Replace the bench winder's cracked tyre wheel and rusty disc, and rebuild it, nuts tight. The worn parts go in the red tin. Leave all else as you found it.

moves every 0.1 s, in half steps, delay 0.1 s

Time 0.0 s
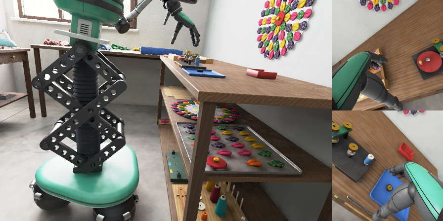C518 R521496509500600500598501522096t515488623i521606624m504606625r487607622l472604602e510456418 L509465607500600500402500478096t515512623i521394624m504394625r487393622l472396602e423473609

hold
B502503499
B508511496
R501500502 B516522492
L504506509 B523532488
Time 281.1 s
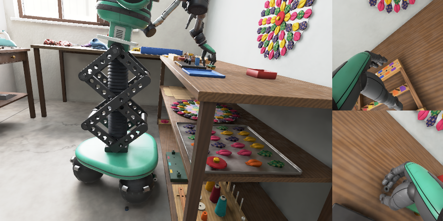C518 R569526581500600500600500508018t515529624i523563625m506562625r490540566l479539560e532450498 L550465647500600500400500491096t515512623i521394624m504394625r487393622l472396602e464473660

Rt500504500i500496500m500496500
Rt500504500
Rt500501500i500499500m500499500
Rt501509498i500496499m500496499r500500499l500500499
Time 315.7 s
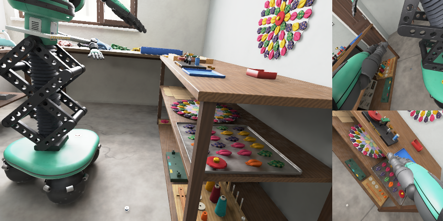C518 R449493482499600501590500544029t556604575i526642599m504653602r483645597l460623585e375441404 L372546623515594469458534584030t556396574i527357597m505347602r482355597l461379588e299492605

R516516497502510506500t501500500
R520522496503512507500
R523528497503514507500e525494507 Le500500500
R524532500503516507500e529498511
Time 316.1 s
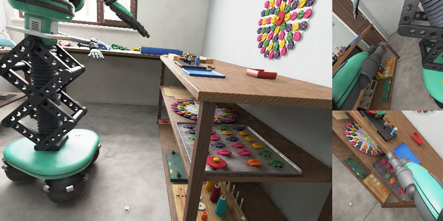C518 R453497482495600503593504536029t557603575i526641600m504653602r483645598l460623585e378439405 L372546623515594469458534584030t556396574i527357597m505347602r482355597l461379588e299492605

R526536504506516508500t498501500e533496512
R528540510508516509500e537498515
R527546517509518511500e542506517
R527552523509520511500t501500500e545514518
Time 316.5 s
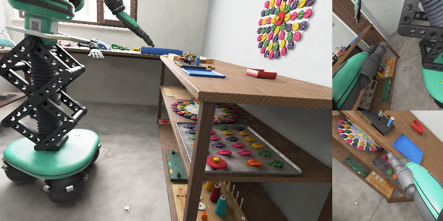C518 R458506483488599509596510525028t556604575i526641600m504653602r483645598l460623585e386438407 L372546623515594469458534584030t556396574i527357597m505347602r482355597l461379588e299492605

R525558528512522512500e546522521
R522564536516522513500e546532526
R516570543519522514500t499500500e542538526
R511576550520524515500t498501500e541546530
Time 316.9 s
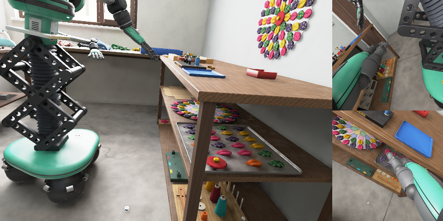C518 R463519491480596521598518511029t558603574i526641600m504653602r483645598l460623585e397443412 L372546623515594469458534584030t556396574i527357597m505347602r482355597l461379588e299492605

R506580554521526517500e535556531
R499584557523528518500t500501500e528566534
R491586560524530520500t500500499e520572535
R483588562525532522500t501500500e511578536
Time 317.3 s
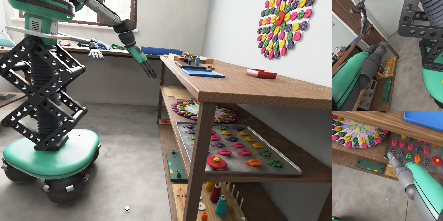C518 R464537504473587541595531495028t556604574i526641600m504653602r483645598l460623585e405455419 L372546623515594469458534584030t556396574i527357597m505347602r482355597l461379588e299492605

R474588561526534524500e502580536
R468590557525534526500e491582534
R462588553525536526500t499500500e481582537
R456586550523538527500t498501500e472578536
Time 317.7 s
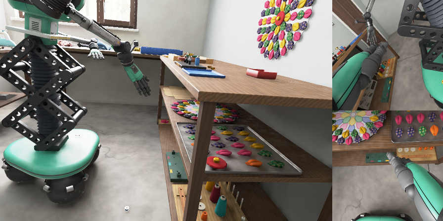C518 R458556518471572563583551480029t557603574i526641600m504653602r483645598l460623585e406472427 L372546623515594469458534584030t556396574i527357597m505347602r482355597l461379588e299492605

R453584542521538528500t499500500e465574535
R449582537517538530500e460570533
R445576530515538529500e456562530
R445572524514536527500t500500501e453554527
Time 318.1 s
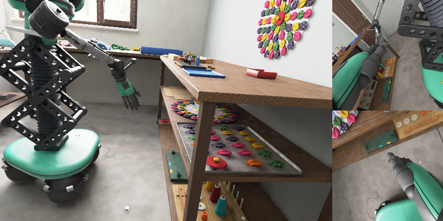C518 R447574529478555581562572468028t556604574i526641600m504653602r483645598l460623585e399489435 L372546623515594469458534584030t556396574i527357597m505347602r482355597l461379588e299492605

R445566519513532525500e452548525
R445560515510530524500t499501500e454542524
R448554511508528523500e457534521
R453546507504524520500e460528519
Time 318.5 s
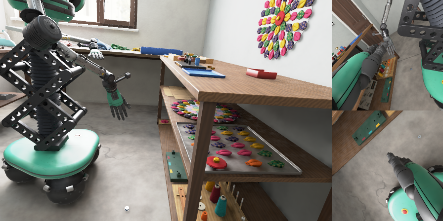C518 R436587533489544589538585463028t556604575i526641600m504653602r483645598l460623585e389499441 L372546623515594469458534584030t556396574i527357597m505347602r482355597l461379588e299492605

R459538505503520516500e465522515
R467530504504516514500t501499500e472516512
R475522502502512510500
R485512500501508506500t500499500
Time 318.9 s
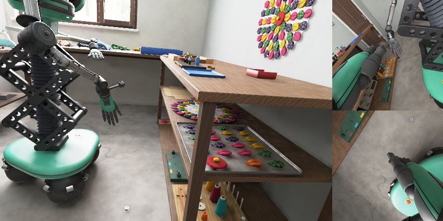C518 R428595534497540592522590462028t556604574i526641600m504653602r483645598l460623585e381504445 L372546623515594469458534584030t556396574i527357597m505347602r482355597l461379588e299492605

Rt500501500
hold
R500500500
hold
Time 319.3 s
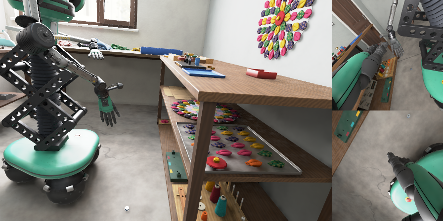C518 R426596534498540592519590461028t556604574i526641600m504653602r483645598l460623585e380505445 L372546623515594469458534584030t556396574i527357597m505347602r482355597l461379588e299492605

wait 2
L503502497499498503500
L509506492496496506500
L514510487493494509500
L518516481491490515500
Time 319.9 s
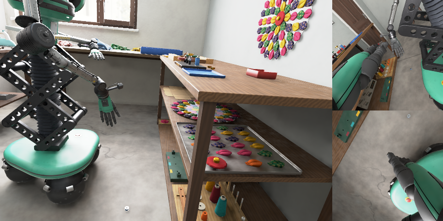C518 R426596534498540592520590461028t556604574i526641600m504653602r483645598l460623585e380505445 L373546622514594468456534583030t556396574i527357597m505347602r482355597l461379588e300492605

L524518474489488520500
L529520470488486523500
L533524466487484525500
L539526459485482531500e521514508
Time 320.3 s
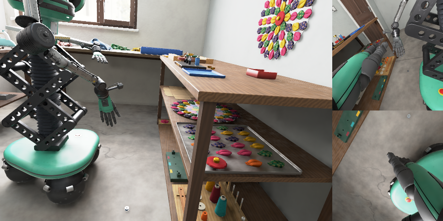C518 R426596534498540592520590461028t556604574i526641600m504653602r483645598l460623585e380505445 L378550616503592462444534576030t556396574i527357597m505347602r482355597l461379588e303495605

L542526451484482533500e524514511
L544526446483480536500e527518508
L547528443484478539500e530520504
L549528437484478544500e533520505
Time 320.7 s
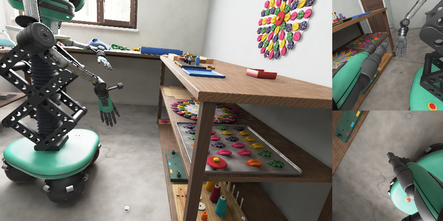C518 R426596534498540592520590461028t556604574i526641600m504653602r483645598l460623585e380505445 L386556605487586450427526563030t556396574i527357597m505347602r482355597l461379588e309499607

L551526432485476546500e535520506
L553524427486474548500e535518506
L553524425488474549500e537518506
L550524424490474548500e540516507
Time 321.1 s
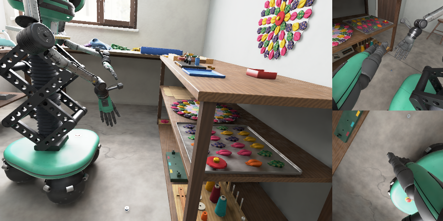C518 R426596534498540592520590461028t556604574i526641600m504653602r483645598l460623585e380505445 L397562590469571437412503547030t556396574i527357597m505347602r482355597l461379588e317503609

L548526420493472549500e540516507
L548524420495470550500e542514506
L545526422497470549500e543512508
L539526424499468548500e543510508
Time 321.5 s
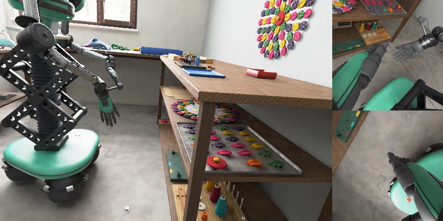C518 R426596534498540592520590461028t556604574i526641600m504653602r483645598l460623585e380505445 L407567572459553426409470529030t556396574i527357597m505347602r482355597l461379588e327507610

L534526428501468548500e541508509
L532528434504466544500e541506509
L530530439507466541500e541504509
L526530443508466538500e541502509
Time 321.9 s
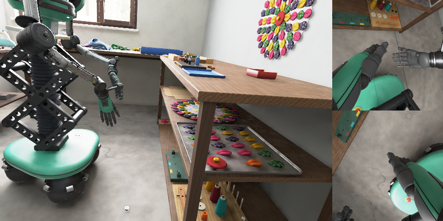C518 R426596534498540592520590461028t556604574i526641600m504653602r483645598l460623585e380505445 L415573556461538416421439509030t556396574i527357597m505347602r482355597l461379588e337509612

L521530452506466534500e539500509
L517532460507464532500e537498510
L514532466508464529500e535498511
L512530473508466525500e534498509
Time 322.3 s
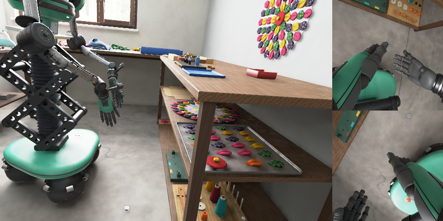C518 R426596534498540592520590461028t556604574i526641600m504653602r483645598l460623585e380505445 L420579544473534410441420488030t556396574i527357597m505347602r482355597l461379588e346509614

L511530480508468523500e533496510
L509528485506470519500e533496510
L507528491505470517500e528494510
L505526496505472515500e526494509
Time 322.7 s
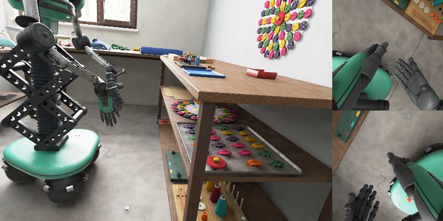C518 R426596534498540592520590461028t556604574i526641600m504653602r483645598l460623585e380505445 L423586539490535407461413471030t556396574i527357597m505347602r482355597l461379588e353508616

L504524500506474513500e525494507
L503522503505476511500e522494506
L502518506502480510500e518494507
L502516506501482508500e516494506
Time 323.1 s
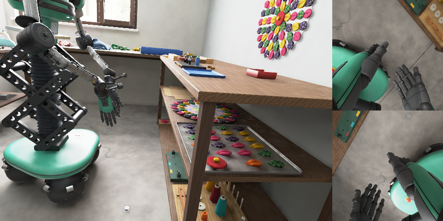C518 R426596534498540592520590461028t556604574i526641600m504653602r483645598l460623585e380505445 L425592539504538408477411462030t556396574i527357597m505347602r482355597l461379588e358507617

L502514506502484506500e513496505
L501512506502488504500e511496504
L500508504502492504500e508496503
L501504502501494502500e507498501
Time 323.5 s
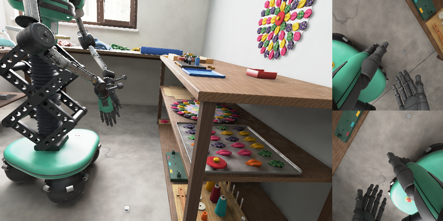C518 R426596534498540592520590461028t556604574i526641600m504653602r483645598l460623585e380505445 L426595540513540409486410459030t556396574i527357597m505347602r482355597l461379588e362506619

L501502502501496502500e503498503
hold
L500500500
hold
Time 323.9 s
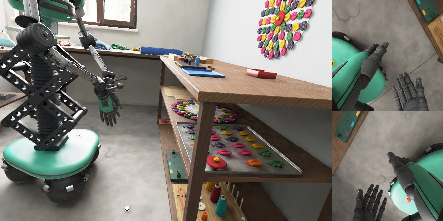C518 R426596534498540592520590461028t556604574i526641600m504653602r483645598l460623585e380505445 L426596541516540410488410458030t556396574i527357597m505347602r482355597l461379588e363506619

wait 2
B502495500
B507486500
L501500497500500500500 B513475500
B518465500
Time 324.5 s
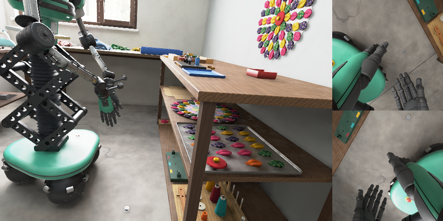C518 R427596533498540591520590461028t556604574i526641600m504653602r483645598l460623585e381505443 L427596539516540410488410458030t556396574i527357597m505347602r482355597l461379588e364506616

B522457500
B525451500
B527446500
B529444501
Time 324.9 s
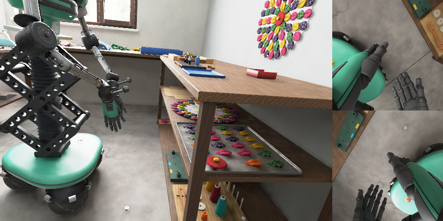C518 R439596515498540592520590461028t556604574i526641600m504653602r483645598l460623585e392505426 L438596521516540410488410458030t556396574i527357597m505347602r482355597l461379588e375506599

B529443501
L500500500 B528444500
B527448500
B524454500
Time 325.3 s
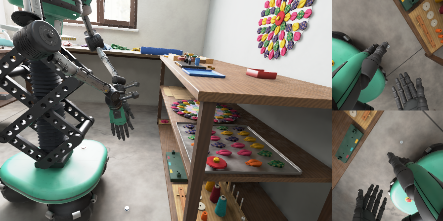C518 R454596491498540592520590461028t556604574i526641600m504653602r483645598l460623585e407505402 L453596498516540410488410458030t556396574i527357597m505347602r482355597l461379588e390506576

B520461500
B515470500
B510480500
B505490500
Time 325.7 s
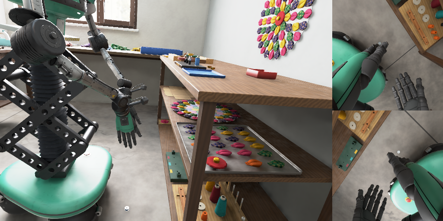C518 R465596475498540592519590461028t556604574i526641600m504653602r483645598l460623585e418505386 L464596481516540410488410458030t556396574i527357597m505347602r482355597l461379588e400506559

hold
hold
hold
hold
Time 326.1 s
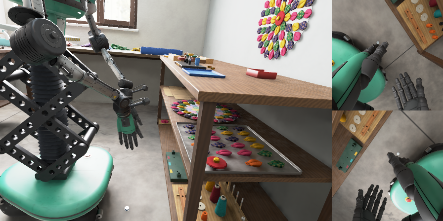C518 R466596473498540592520590461028t556604574i526641600m504653602r483645598l460623585e419505383 L465596479516540410488410458030t556396574i527357597m505347602r482355597l461379588e402506557

hold
hold
hold
hold
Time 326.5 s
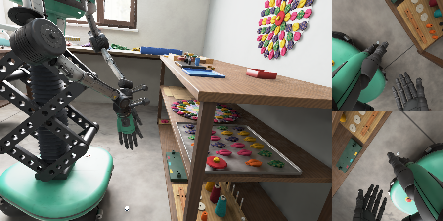C518 R466596473498540592520590461028t556604574i526641600m504653602r483645598l460623585e419505383 L465596479516540410488410458030t556396574i527357597m505347602r482355597l461379588e402506557

R500504500 L500504500
R497514499e502514499 L497514499e501514502
R497526499e502530495 L497528499e500530504
R497540499e501544493 L498540501501500502500e501544506
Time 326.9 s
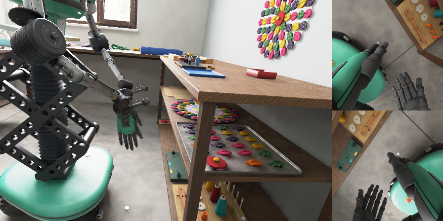C518 R466597473498540592520590461028t556604574i526641600m504653602r483645598l460623585e419506384 L465598479516540410488410458030t556396574i527357597m505347602r482355597l461379588e402507557

R500546500501500502500e503548497 L500546500e502548506
R498554501e504550500 L498552501e503550501
R498552501e504548500 L498550501498500501500e503548501
R498542501e502546495 L497542499e502546506
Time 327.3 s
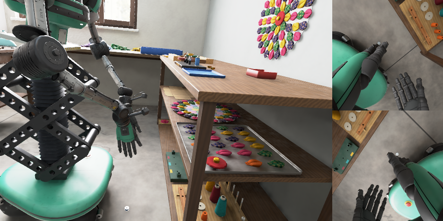C518 R465608473497540592519590461028t556604574i526641600m504653602r483645598l460623585e420516383 L464608479515541410489410458030t556396574i527357597m505347602r482355597l461379588e403517557

R502536499e501546493 L500538500e501546508
R500540500e501546493 L500540500e501546508
R498542501e504548494 L500542500e501546508
R500542500500500500500e504548494 L500542500e501548506
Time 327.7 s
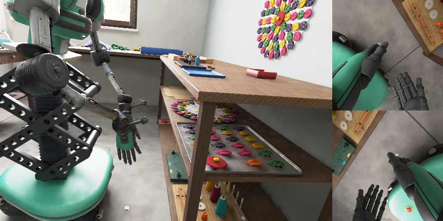C518 R465618473497540592519590461028t556604574i526641600m504653602r483645598l460623585e421527382 L464618479515540410489410458030t556396574i527357597m505347602r482355597l461379588e403527559

R500538500e503548492 L500538500e500548509
R500536500e502548490 L500538500e500548509
R500542500e503548492 L500540500e501548508
R500542500500500500500e502548495 L500540500e501548508
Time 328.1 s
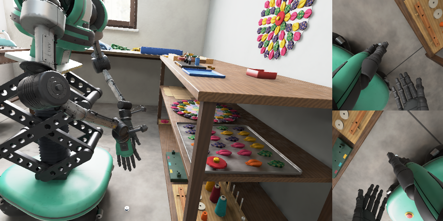C518 R465627473497540592518590461028t556604574i526641600m504653602r483645598l460623585e421537380 L464627479515540410489410458030t556396574i527357597m505347602r482355597l461379588e403538560

R502538499e501548493 L500538500e501548508
R500536500e502548490 L500536500e500548509
R501538502e502548490 L502538499e500550509
R504536500e502548490 L502536499e500550509
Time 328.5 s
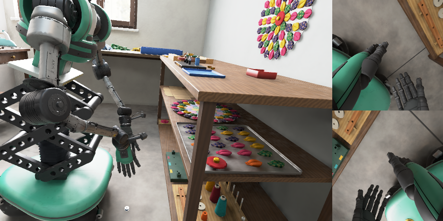C518 R464636473497540592518590461028t556604574i526641600m504653602r483645598l460623585e422548379 L464636479515540410489410458030t556396574i527357597m505347602r482355597l461379588e403548562

R504528500e502546488 L504528500e499546513
R503516501501500497500e501536487 L504516500501500497500e499536513
R504504500e500518491 L504504500e500518509
Re501504497 L503498501
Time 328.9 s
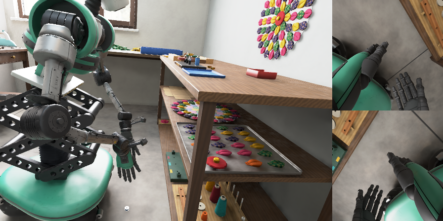C518 R465642473498540592519590461028t556604574i526641600m504653602r483645598l460623585e422558376 L465642479515541410489410458030t556396574i527357597m505347602r482355597l461379588e403558565

hold
hold
L499502498
R501504502 L502504499
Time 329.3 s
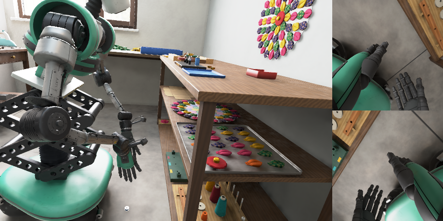C518 R466641473498540592519590461028t556604574i526641600m504653602r483645598l460623585e422558376 L465642479516540410488410458030t556396574i527357597m505347602r482355597l461379588e403559565

R515520509500500504500 L516520497498500505500
R533544521498500512500 L536544493498500512500
R546558526498500516500 L549558492498498516500
R546558526498500516500 L549558492498498516500
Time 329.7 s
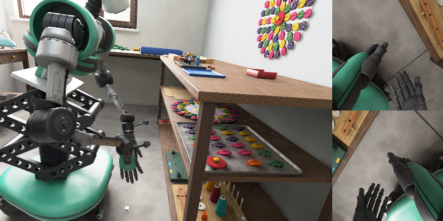C518 R469646475496540592516591461028t556604574i526641600m504653602r483645598l460623585e426560380 L469646478514540409492409459030t556396574i527357597m505347602r482355597l461379588e408561562

R531538517498500510500 L533536495500500511500
L512512497
L500502500
hold
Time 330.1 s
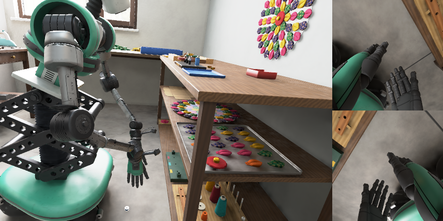C518 R476654479493540591509591460028t556604574i526641600m504653602r483645598l460623585e434564389 L476654477511540409500409459030t556396574i527357597m505347602r482355597l461379588e417564555

hold
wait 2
R500502500
hold
R498500501
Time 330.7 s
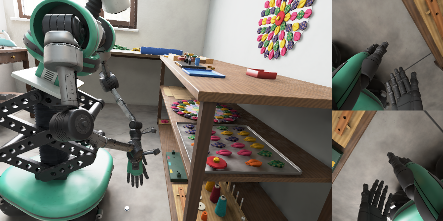C518 R476655478493541591509591460028t556604574i526641600m504653602r483645598l460623585e434564389 L476654477511541409499409459030t556396574i527357597m505347602r482355597l461379588e417564555

hold
hold
R497506499e495506504 L497504499e493506494
R495520498499500503500e468530516 L495520498498500501500e468530477
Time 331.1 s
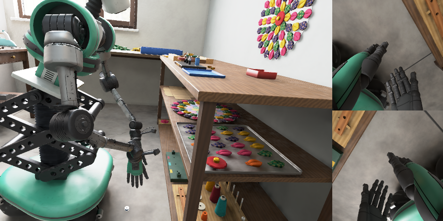C518 R476655479493541591509591460028t556604574i526641600m504653602r483645598l460623585e433564389 L476654477511541409499409459030t556396574i527357597m505347602r482355597l461379588e417564555

R491538500e442560527 L492538497499500503500e448558461
R493548499499500503500e436572532 L493548499e446572456
R502542499500500500500e441570534 L503540501e450568456
R506526499e448556536 L507524501e456554454
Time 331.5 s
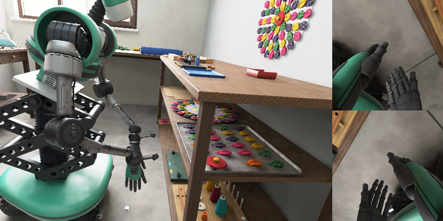C518 R474662478492541591508591460028t556604574i526641600m504653602r483645598l460623585e424574395 L475662476511540409501409459030t556396574i527357597m505347602r482355597l461379588e408574548

R507508501501500497500e454532540 L509506500500500496500e464532452
R507496501e471508530 Le479508466
hold
hold
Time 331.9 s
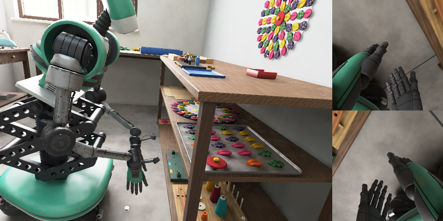C518 R476665478493540591509591460028t556604574i526641600m504653602r483645598l460623585e415582402 L476665477511540409499409459030t556396574i527357597m505347602r482355597l461379588e401582539

hold
hold
B494499500
B483498500
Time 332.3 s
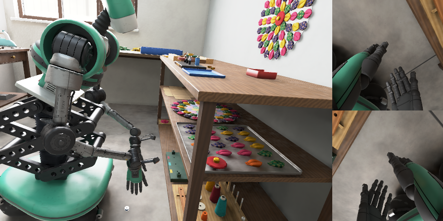C518 R476665478493541591509591460028t556604574i526641600m504653602r483645598l460623585e415582403 L476665477511540409499409459030t556396574i527357597m505347602r482355597l461379588e400582539

R497498499 B475498500
R497496499499500498500 B479499500
L500500500
hold
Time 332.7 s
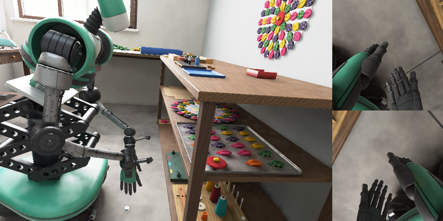C518 R467665477493541591509591460028t556604574i526641600m504653602r483645598l460623585e406582401 L467664475511540409499409459030t556396574i527357597m505347602r482355597l461379588e392582537

hold
hold
hold
hold
